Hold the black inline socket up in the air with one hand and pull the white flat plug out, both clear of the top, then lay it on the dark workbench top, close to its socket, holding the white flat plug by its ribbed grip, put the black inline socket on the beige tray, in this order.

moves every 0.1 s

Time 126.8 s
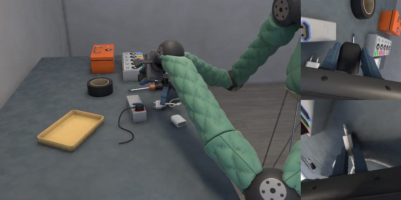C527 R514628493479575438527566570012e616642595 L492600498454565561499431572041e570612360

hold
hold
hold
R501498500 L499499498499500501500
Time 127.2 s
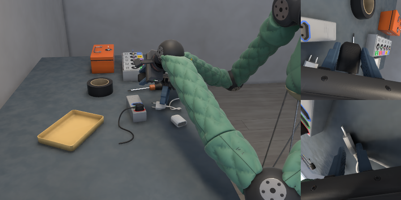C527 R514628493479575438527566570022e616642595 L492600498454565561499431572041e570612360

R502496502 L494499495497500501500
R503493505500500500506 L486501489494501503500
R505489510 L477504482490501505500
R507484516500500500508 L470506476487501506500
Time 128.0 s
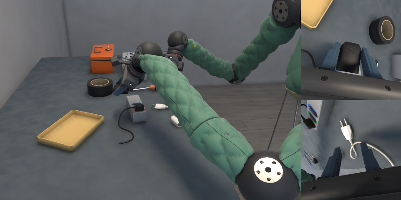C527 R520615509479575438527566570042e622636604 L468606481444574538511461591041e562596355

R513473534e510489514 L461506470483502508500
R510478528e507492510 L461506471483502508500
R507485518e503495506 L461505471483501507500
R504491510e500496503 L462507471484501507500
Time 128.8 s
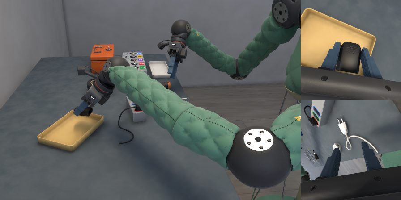C527 R524607520479575438527566570042e627632609 L437618460433573513518500598041e555582355

L483526487
L489523491
L494516495
L498510498
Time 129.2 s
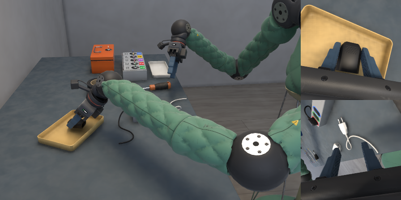C527 R523607520479575438527566570042e627632609 L432627457433573512518500598041e556585357

L500505499
L501502499
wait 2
L502498500
hold
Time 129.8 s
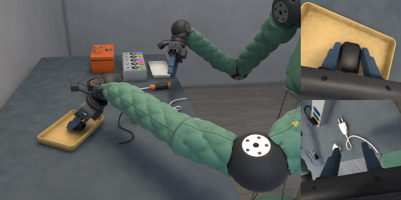C527 R523607520479575438527566570042e627632609 L432628456433573512518500598041e556586358

L501498500500500500519
hold
hold
hold
L502496499
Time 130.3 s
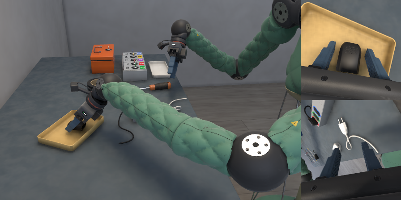C527 R523607520479575438527566570042e627632609 L432628456433573512518500598060e556586358

L503493499
L504487499
L506481499
L510474498
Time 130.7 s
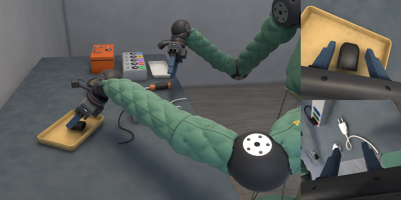C527 R523607520479575438527566570042e627632609 L433625456433573512518500598060e556585356

L515467497e498486491
L519463495
L524460495
L525463495
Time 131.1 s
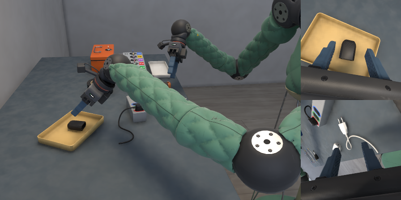C527 R524607520479575438527566570042e627632609 L441610455433573512518500598060e556579349

L523465495
L519474497
L513482498
L508489499
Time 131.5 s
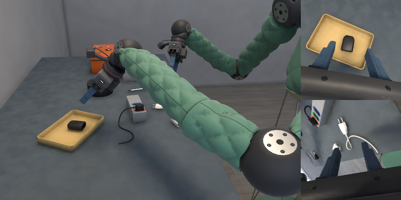C527 R524607520479575438527566570042e627632609 L448599454433573512518500598060e557575344

L503494499
hold
hold
hold
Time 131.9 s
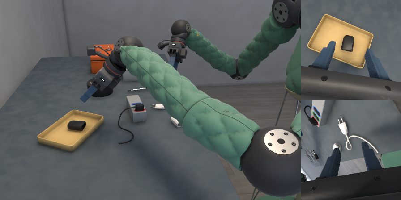C527 R523607520479575438527566570042e627632609 L449598453433573512518500598060e557574344

hold
hold
hold
hold
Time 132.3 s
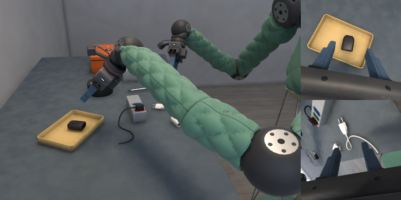C527 R523607520479575438527566570042e627632609 L449598453433573512518500598060e557574344

hold
hold
hold
hold
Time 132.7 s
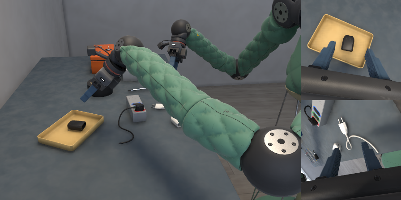C527 R523607520479575438527566570042e627632609 L449598453433573512518500598060e557574344

done
